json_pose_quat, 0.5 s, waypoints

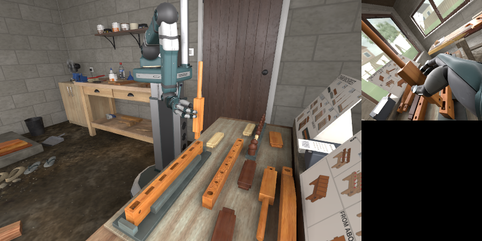R 352 450 989, -1 99 -15, 100 1 0, 35, tips 16 21 124, 22 71 125, 4 72 125. Base. Camera 961 738 1199, -81 -48 -34, -50 86 -2
{"arm": {"position": [0.352, 0.450, 0.989], "rotation": [0.462, -0.532, -0.540, -0.459], "gripper": 0.035, "thumb": [0.016, 0.021, 0.124], "index": [0.022, 0.071, 0.125], "middle": [0.004, 0.072, 0.125]}, "base": [0.000, 0.000, 0.000]}

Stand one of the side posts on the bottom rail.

{"arm": {"position": [0.353, 0.450, 0.983], "rotation": [0.464, -0.532, -0.537, -0.461], "gripper": 0.020, "thumb": [0.019, 0.040, 0.120], "index": [0.021, 0.058, 0.122], "middle": [0.004, 0.067, 0.123]}}
